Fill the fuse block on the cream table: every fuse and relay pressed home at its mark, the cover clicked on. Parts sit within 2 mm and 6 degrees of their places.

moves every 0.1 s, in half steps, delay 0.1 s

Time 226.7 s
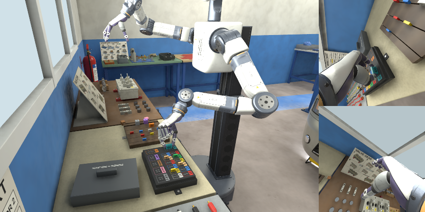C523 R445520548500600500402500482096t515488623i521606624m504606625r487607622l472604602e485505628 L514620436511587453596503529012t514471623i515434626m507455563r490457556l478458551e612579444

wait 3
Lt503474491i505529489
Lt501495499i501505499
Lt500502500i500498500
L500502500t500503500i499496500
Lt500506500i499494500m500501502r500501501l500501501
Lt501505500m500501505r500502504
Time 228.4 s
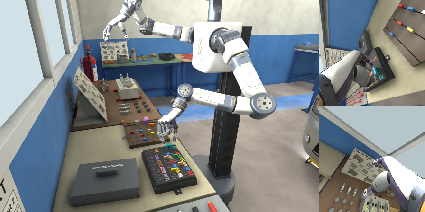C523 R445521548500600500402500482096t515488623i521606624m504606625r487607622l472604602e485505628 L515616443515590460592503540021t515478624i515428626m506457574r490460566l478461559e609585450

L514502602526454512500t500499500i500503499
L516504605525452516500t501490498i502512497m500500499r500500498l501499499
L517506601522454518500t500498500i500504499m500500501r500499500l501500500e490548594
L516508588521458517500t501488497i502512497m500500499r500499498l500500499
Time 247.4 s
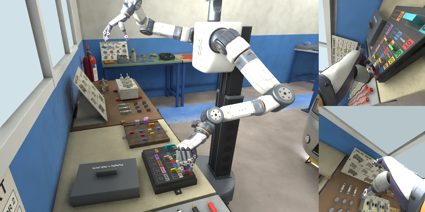C523 R445520549500600500402500482096t515488623i521606624m504606625r487607622l472604602e485505628 L528622397504587451595513530003t514463623i515437626m506455562r490457556l478458551e627571446

L499512496504500493500
L506514499497500512500
L512514503494500525500
L512514501495498519500
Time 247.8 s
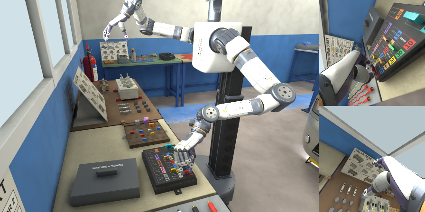C523 R445520548500600500402500482096t515488623i521606624m504606625r487607622l472604602e485505628 L528622397504587451595512530003t514463623i515436625m506455562r490457556l478458551e629573449

hold
L497514497505500487500t510466481i511546473
L491514494508500473500
L493514494508500477500
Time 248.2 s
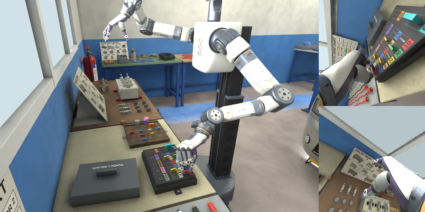C523 R445520549500600500402500482096t515488623i521606624m504606625r487607622l472604602e485505628 L528622397504587450595513530002t514463623i515436625m506455562r490457556l478458551e627572446

hold
L504514499501500506500
L508514500499500514500
L506510499
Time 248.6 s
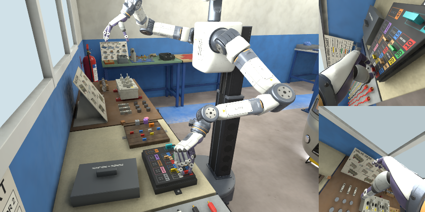C523 R445520549500600500402500482096t515488623i521606624m504606625r487607622l472604602e485505628 L528622397506587451595510530003t514463623i515437625m506455562r490457556l478458551e628572447

L500506498500498498500
L499506498
hold
L500506500
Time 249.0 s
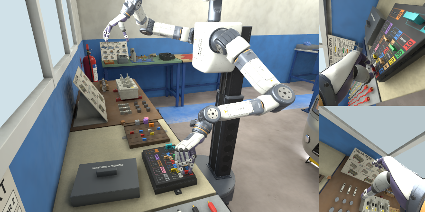C523 R445521548500600500402500482096t515488623i521606624m504606625r487607622l472604602e485505628 L528622396506587451595511530003t515464623i515437625m506455562r490457556l478458551e628572447

hold
L500506500502500500500
hold
hold
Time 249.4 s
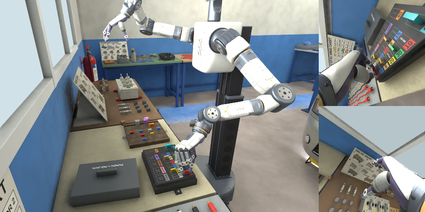C523 R445520548500600500402500482096t515488623i521606624m504606625r487607622l472604602e485505628 L528622397505587451595511530003t515464623i515437625m506455562r490457556l478458551e628572447

L499512498504500493500e490490483
L497514497505500487500e483486475
L497516497e486490482
L499516498500498498500
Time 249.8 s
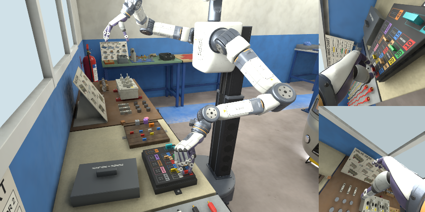C523 R445520549500600500402500482096t515488623i521606624m504606625r487607622l472604602e485505628 L528622396510587452595506530003t515464623i515437625m506455562r490457556l478458551e626570443

L506516499497498514500
L514516501494500525500
L514516501495500519500
L509518498499500504500
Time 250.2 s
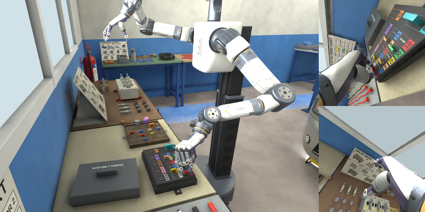C523 R445521549500600500402500482096t515488623i521606624m504606625r487607622l472604602e485505628 L529622397500586449594517530002t513462623i515436625m506455562r490457556l478458551e630573451

L497516495505500487500
L492516492510500474500
L494516492510498478500
L497514495504498491500
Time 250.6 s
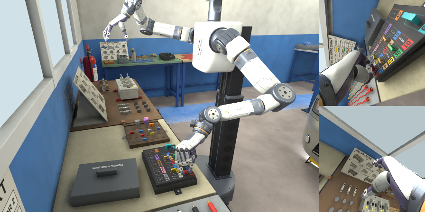C523 R445520549500600500402500482096t515488623i521606624m504606625r487607622l472604602e485505628 L528622397509587452595507530002t514462623i515436625m506455562r490457556l478458551e626570443

L502516499499500506500
L508514500496500516500
L505510497
L501504496502500500500
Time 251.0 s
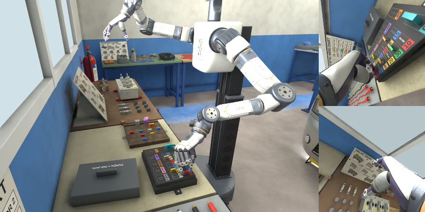C523 R445520549500600500402500482096t515488623i521606624m504606625r487607622l472604602e485505628 L528622397504587451595512530002t513462622i515435625m506455562r490457556l478458551e628572447

L499504496
hold
hold
L497510497502500492500
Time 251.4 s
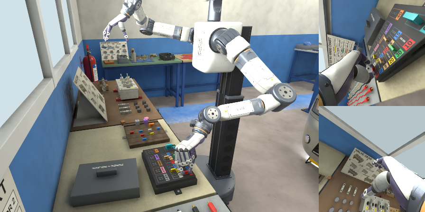C523 R445520548500600500402500482096t515488623i521606624m504606625r487607622l472604602e485505628 L528622397505587451595511530002t514463623i515436625m506455562r490457556l478458551e628571446

L495512497503500488500
L497514497504500491500
L499514498502500499500
L506514499497498514500
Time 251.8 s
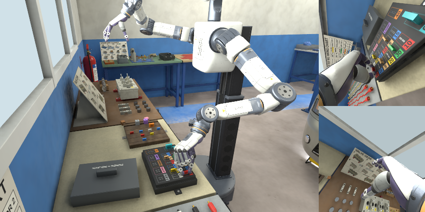C523 R445520549500600500402500482096t515488623i521606624m504606625r487607622l472604602e485505628 L528622397510587452595505530002t514463623i515436625m506455562r490457556l478458551e626569443

L512514501494498525500
L512514501495500519500t510466482i511546473
L507516498499500506500
L497516495505500487500
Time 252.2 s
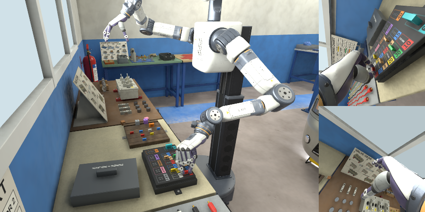C523 R445520549500600500402500482096t515488623i521606624m504606625r487607622l472604602e485505628 L529622397499586449594518529002t513461622i515435625m506455562r490457556l478458551e630573450

L491514494510500474500t511468483i511547472
L494514492507500479500
hold
L504516499501498506500
